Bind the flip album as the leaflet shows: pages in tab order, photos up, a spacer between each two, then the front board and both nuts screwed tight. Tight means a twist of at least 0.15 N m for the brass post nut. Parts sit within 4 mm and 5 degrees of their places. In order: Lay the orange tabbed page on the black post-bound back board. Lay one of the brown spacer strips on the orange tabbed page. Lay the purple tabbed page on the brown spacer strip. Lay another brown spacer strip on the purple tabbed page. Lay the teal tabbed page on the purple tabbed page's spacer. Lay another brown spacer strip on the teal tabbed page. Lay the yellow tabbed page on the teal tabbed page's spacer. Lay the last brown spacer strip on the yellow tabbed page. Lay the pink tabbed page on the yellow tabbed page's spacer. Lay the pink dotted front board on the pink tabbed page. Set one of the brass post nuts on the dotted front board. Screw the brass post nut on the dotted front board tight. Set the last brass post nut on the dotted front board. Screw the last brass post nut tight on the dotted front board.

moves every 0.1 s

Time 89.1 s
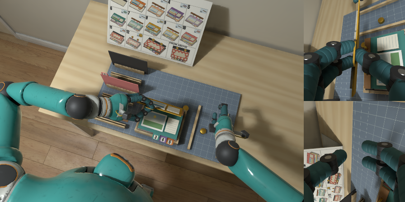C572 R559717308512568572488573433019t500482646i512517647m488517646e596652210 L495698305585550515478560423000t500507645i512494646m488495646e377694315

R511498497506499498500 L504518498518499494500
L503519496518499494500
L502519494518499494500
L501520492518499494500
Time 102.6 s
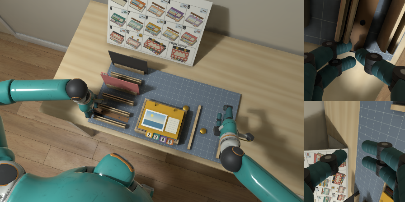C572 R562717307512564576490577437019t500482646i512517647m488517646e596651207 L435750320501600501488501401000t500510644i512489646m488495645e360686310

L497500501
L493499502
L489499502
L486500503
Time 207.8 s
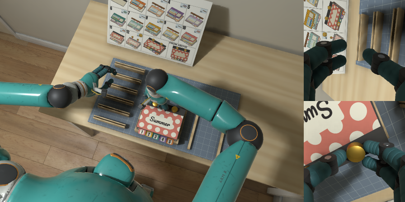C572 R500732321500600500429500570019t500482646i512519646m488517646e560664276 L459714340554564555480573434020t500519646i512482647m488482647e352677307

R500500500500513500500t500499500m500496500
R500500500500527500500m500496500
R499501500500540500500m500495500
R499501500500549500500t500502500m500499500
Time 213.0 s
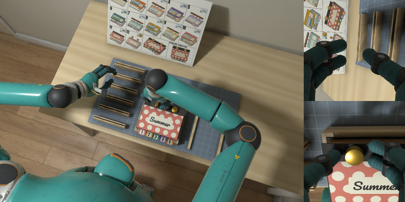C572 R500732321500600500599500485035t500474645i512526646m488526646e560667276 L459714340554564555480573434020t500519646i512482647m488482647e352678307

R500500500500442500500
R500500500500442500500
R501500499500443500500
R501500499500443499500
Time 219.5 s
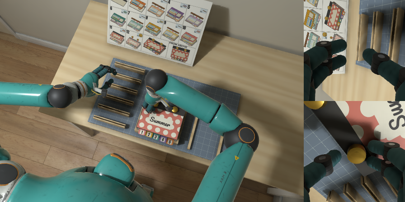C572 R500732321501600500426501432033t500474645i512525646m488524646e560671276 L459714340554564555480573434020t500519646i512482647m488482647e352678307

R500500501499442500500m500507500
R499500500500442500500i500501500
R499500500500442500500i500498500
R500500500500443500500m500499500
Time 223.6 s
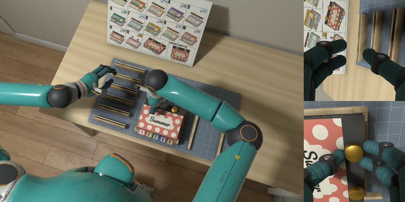C572 R500732320500600500538500592018t500481646i512518646m488513647e560665276 L459714340554564555480573434020t500519646i512482647m488482647e352678307

R499501501500556500500i500494498m500494497
R499500502501556500500
R500500503501557500500m500494498
R500500503501557500500
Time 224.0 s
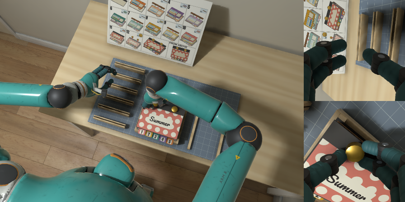C572 R500732320499600500590501543016t500482645i512517646m488512646e560667276 L459714340554564555480573434020t500519646i512482647m488482647e352678307

R501500503501556500500
R502500503501556500500e500499501
R502500503500556500500
R503500503500557499500
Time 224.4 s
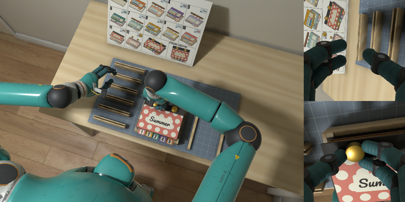C572 R499732320499600500588501453016t500482645i512517646m488512646e560667276 L459714340554564555480573434020t500519646i512482647m488482647e352678307

R503500503500557499500
R503500503501556499500
R504500502501556500500
R504500502500557500500
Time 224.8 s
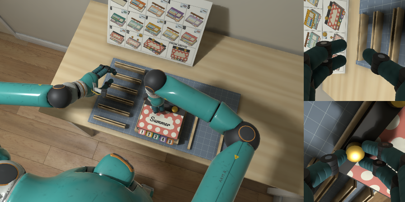C572 R499732321500600500534500406016t500482645i512517646m488513646e560669276 L459714340554564555480573434020t500519646i512482647m488482647e352678307

R504500501500557499500
R504500500500556499500
R504500500500556500500
R504500499500556500500
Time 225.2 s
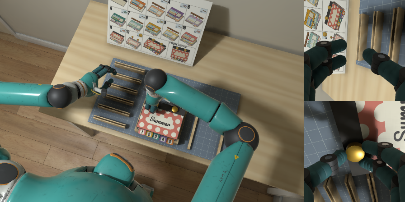C572 R499732321499600500444500417016t500482645i512517646m488513646e560670276 L459714341554564555480573434020t500519646i512482647m488482647e352678307

R504501499500556499500
R503501498500556499500
R503500498500557500500
R502500498500557500500e501502499
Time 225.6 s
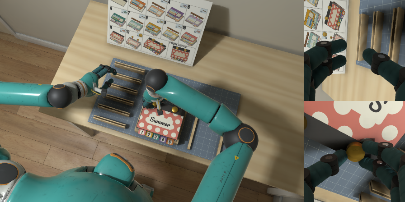C572 R500732321500600500403500475016t500483645i512518646m488513646e560673276 L459714341554564555480573434020t500519646i512482647m488482647e352678307

R502500498499552500500
R501500498499533500500
hold
hold
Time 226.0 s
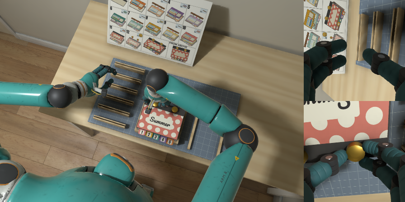C572 R500732321500600500407500536015t500483645i512518646m488513646e560673275 L459714341554564555480573434020t500519646i512482647m488482647e352678307

hold
R500500499500497499500t500504499i500497499m500497499
R500500499500493499500t500501500i500499500m500499500
R500500499500480500500t500498500i500501500m500502500
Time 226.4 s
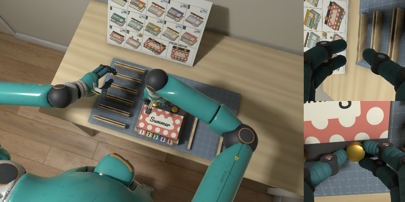C572 R500732321500600500405500532016t500482645i512518646m488513646e560673276 L459714341554564555480573434020t500519646i512482647m488482647e352678307

R500500499499465500500t500497500i500503500m500503500
R501500499499453500500t500496500i500504500m500505500
R500501499500445500500t500493500i500507500m500511500
R500501500500442500500i500505500m500512500
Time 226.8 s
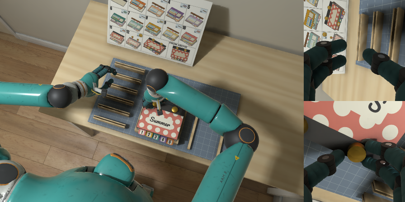C572 R500732321500600500405500469026t500477645i512523646m488518646e560672276 L459714341554564555480573434020t500519646i512482647m488482647e352678307

R500500500500443499500m500512500
R500500500500443499500m500509500
R500500500500442500500
R500500500499442500500
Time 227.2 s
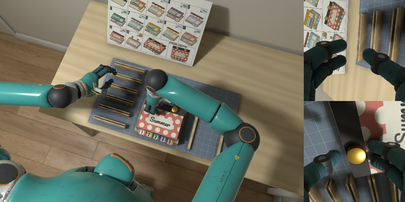C572 R500732321500600500462500408036t500474645i512526646m488529646e560670276 L459714340554564555480573434020t500519646i512482647m488482647e352678307

R499500500500443500500m500501500
R499500501500443500500m500498500
R500500500500442500500m500496500
R500500500500442500500
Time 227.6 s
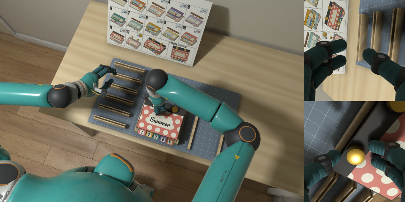C572 R500732321500600500545500411036t500474645i512526646m488529646e560669276 L459714340554564555480573434020t500519646i512482647m488482647e352678307

R500500500500443500500m500497500
R500500500500443500500
R499500499500443500500
R499500499500442500500
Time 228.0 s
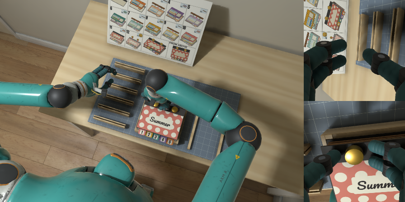C572 R500732321500600500594500465035t500474645i512526646m488526646e560667276 L459714340554564555480573434020t500519646i512482647m488482647e352678307

R500500500500442500500
R501500500500443499500
R501500500500443499500
R500500499500442500500
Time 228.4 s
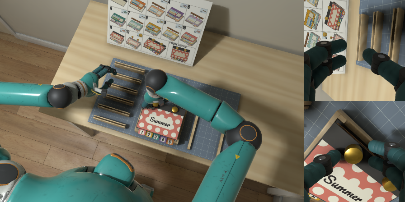C572 R500732321500600500582500557035t500474645i512526646m488526646e560666276 L459714340554564555480573434020t500519646i512482647m488482647e352678307

R500500499499442500500
R501500500499443500500
R501500500500443500500
R501500500500443500500
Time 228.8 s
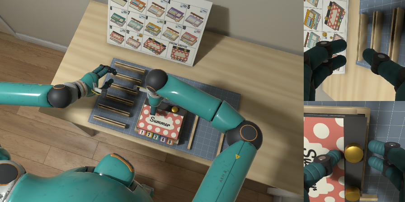C572 R500732321500600500522500598035t500474645i512526646m488526646e560665276 L459714340554564555480573434020t500519646i512482647m488482647e352678307

R500500500500442500500
R500500501500442500500
R500500500500446500500
R500500500500467500500
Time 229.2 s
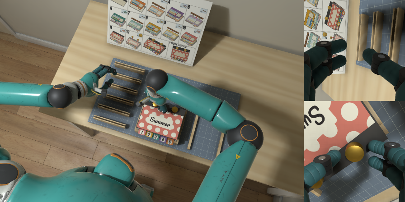C572 R500732321500600500433500575035t500474645i512526646m488526646e560665276 L459714340554564555480573434020t500519646i512482647m488482647e352678307

R500501500500488500500
hold
R500500500
Rt500504500i500497500m500497500
Ri500496500m500496500
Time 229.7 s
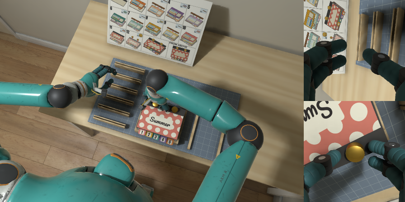C572 R500732321500600500426500567034t500474645i512525646m488525646e560665276 L459714340554564555480573434020t500519646i512482647m488482647e352678307

R500500500500501500500t500505500i500496500
Rt500505500i500496500m500496500
R500500499500502500500t500504500i500496500m500496500
Rt500504500i500496500
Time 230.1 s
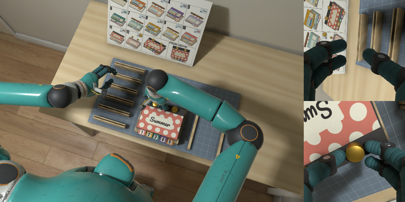C572 R500732321500600500427500568023t500480645i512520646m488521646e560665276 L459714340554564555480573434020t500519646i512482647m488482647e352678307

R500500500500502500500t500505500i500496500m500496500
R500500500500506500500t500499500i500496500
R500500500500513500500t500499500i500501500m500496501
R500500500500527500500m500496501
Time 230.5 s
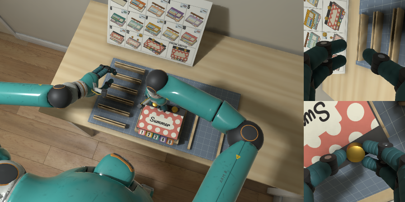C572 R500732321500600500434500576020t500481646i512518647m488517646e560665276 L459714340554564555480573434020t500519646i512482647m488482647e352678307

R500500500500541500500m500496500
R499500500500549500500m500494500e499498500
R499500500500553500500t500503499i500498500m500498499
R499500500500555500500t500507498i500495499m500497498
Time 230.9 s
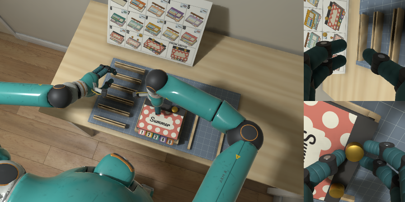C572 R500732321500600500497500600019t500480646i512519647m488514647e560664276 L459714341554564555480573434020t500519646i512482647m488482647e352677307

R499501500500555500500t500510496i500493498m500495497
R499500501501555500500t500509497
R500500501501555500500t500509497m500495498
R500500501501555500500
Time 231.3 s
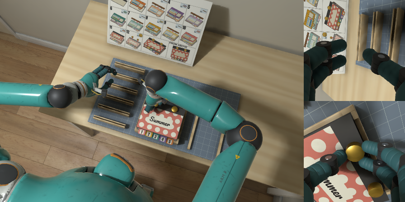C572 R500732320500600500564500577016t500482645i512517646m488513646e560666276 L459714340554564555480573434020t500519646i512482647m488482647e352678307

R500500502501556500500
R501500502501556500500
R501500503501555500500
R502500503500555500500
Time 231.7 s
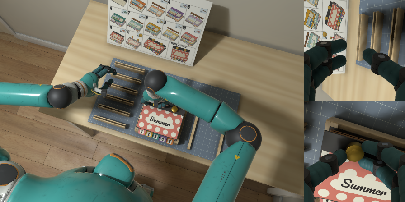C572 R499732320500600500600500496016t500482645i512517646m488513646e560667276 L459714340554564555480573434020t500519646i512482647m488482647e352678307

R502500502500556500500
R503500502501556500500e500499500
R503500502501555499500
R503500502500555500500
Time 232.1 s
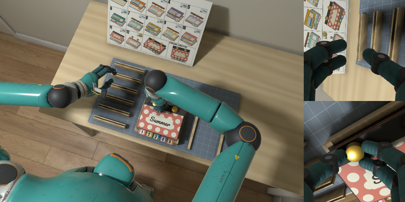C572 R499732321500600500565500424016t500482645i512517646m488513646e560667276 L459714340554564555480573434020t500519646i512482647m488482647e352677307

R503500502500552500500
R504500501500533499500
R503500501500512499500
hold
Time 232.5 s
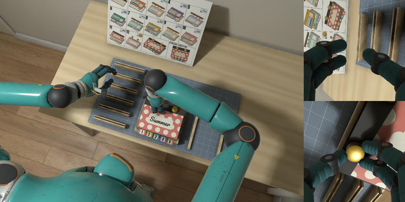C572 R499732321500600500521500402015t500482645i512517646m488513646e559668276 L459714341554564555480573434020t500519646i512482647m488482647e352678307

hold
R504501500500501499500t500511496i500492497m500493498
R504501500500502499500t500519491i500486494m500487495
R504501500500506500500t500526487i500480492m500481492
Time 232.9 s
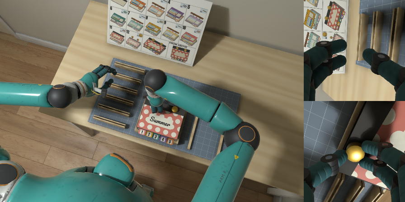C572 R499732321500600500519500402015t500483645i512517646m488513646e559669276 L459714340554564555480573434020t500519646i512482647m488482647e352677307

R504501500500512500500
R504501500500521499500
R504502500500530499500
R504502500500534499500
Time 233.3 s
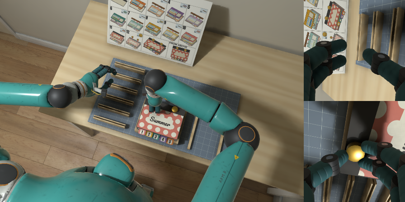C572 R499732321500600501489501401013t500484645i512516646m488512646e560669276 L459714341554564555480573434020t500519646i512482647m488482647e352678307

R504502499499535499500
R504502499499535500500
R504502499500534500500
R504502498500534499500
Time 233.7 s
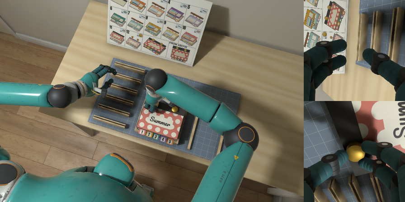C572 R499732322500600500442500419013t500484645i512517646m488512646e560670276 L459714341554564555480573434020t500519646i512482647m488482647e352678307

R503502498500535499500
R503502498499535500500
R503501497499535500500
R503502497500534500500
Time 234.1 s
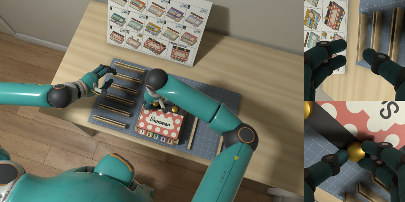C572 R500732322500600500412500453013t500484645i512517646m488512646e560672276 L459714341554564555480573434020t500519646i512482647m488482647e352678307

R502502497500532499500
R502502498499520499500i500480491
R502502498499507500500
hold
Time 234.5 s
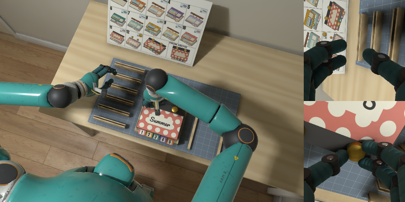C572 R500732321500600500401500488013t500484644i512517646m488512646e560672276 L459714341554564555480573434020t500519646i512482647m488482647e352678307

hold
R501502498500505499500
R501502498500512499500
R501501498499518500500e501498500
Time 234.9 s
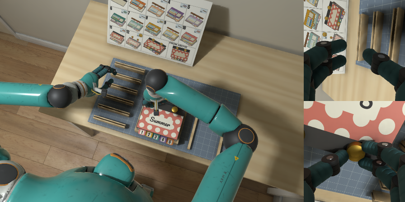C572 R500732321500600501400500494013t500484644i512517646m488512646e560673275 L459714341554564555480573434020t500519646i512482647m488482647e352678307

R501501498499523500500
R501502498500525500500
R501502498500524500500
R501502498500515500500
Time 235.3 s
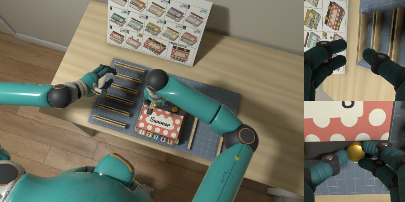C572 R500732321500600500405500532013t500484644i512517646m488512646e560673275 L459714340554564555480573434020t500519646i512482647m488482647e352678307

hold
hold
R500501498499500500500
R500500500500500500500
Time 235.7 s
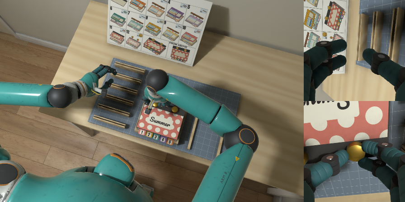C572 R500732321500600500407500537013t500484644i512517646m488512646e560673275 L459714341554564555480573434020t500519646i512482647m488482647e352678307

hold
hold
hold
Rt500523488m500484493
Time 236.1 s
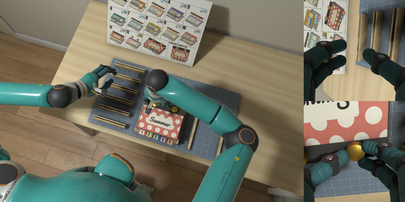C572 R500732321500600501407499537013t500484644i512517646m488512646e560673275 L459714340554564555480573434020t500519646i512482647m488482647e352678307

R500501499499498500500t500512495i500490496m500492497
R500502498499493499500t500499500i500500501m500501500
R500502498499480499500t500498500i500501500m500501500
R500501499500466500500t500497500i500502500m500502500
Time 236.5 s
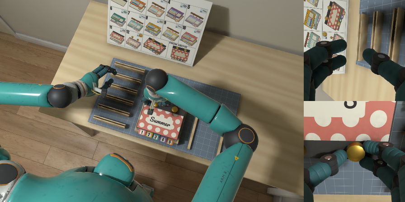C572 R500732321500600500401500517017t500482645i512519646m488514646e560672276 L459714341554564555480573434020t500519646i512482647m488482647e352677307

R501501499500453500500t500497500i500503500m500503500
R501501499500444499500t500493500i500508500m500511500
R500501499499441499500i500509500m500512500
R500501500499440500500i500509500m500512500
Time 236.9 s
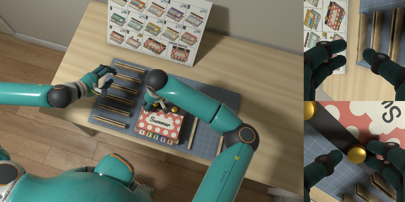C572 R500732321500600500414500449030t500476645i512525646m488521646e560671276 L459714340554564555480573434020t500519646i512482647m488482647e352678307

R500501500500441500500i500507500m500510500
R500501500500441500500t500499500
R499500500500441499500t500499501i500502501
R499500501500441499500m500502501
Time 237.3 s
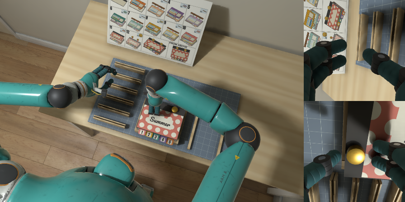C572 R500732321500600500484500401039t500474645i512531646m488530646e560669276 L459714340554564555480573434020t500519646i512482647m488482647e352678307

R500500500500440500500i500499501m500499501
R500500500500441500500m500496501
R500500500500441500500i500498500m500495500
R500501500500441500500i500498500m500496500
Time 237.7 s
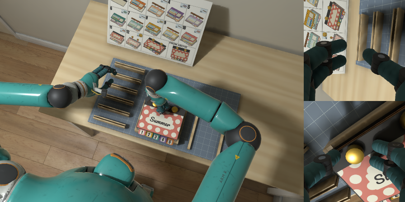C572 R500732321500600500574500433038t500473646i512530647m488527647e560668276 L459714340554564555480573434020t500519646i512482647m488482647e352678307

R500500500500441500500i500497500m500497500
R500500500500441500500
R500500499500441500500i500497500
R500500499500445500500m500501500
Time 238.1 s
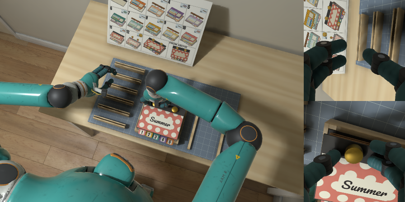C572 R500732321500600500599500514035t500473646i512527647m488525647e560667276 L459714340554564555480573434020t500519646i512482647m488482647e352678307

R500500500500465500500i500498500m500501500
R500500500500487500500
hold
hold
Rt500505500i500495500m500496500
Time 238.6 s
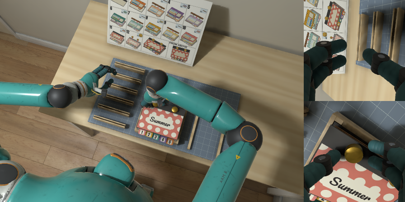C572 R500732321499600500594500534035t500474646i512525647m488525647e560666276 L459714340554564555480573434020t500519646i512482647m488482647e352678307

R499501499500501500500t500506500m500495500
R499501499500502500500t500506500i500495500m500495500
Rt500506500i500495500m500495500
R500501500500501499500t500506500i500495500m500495500
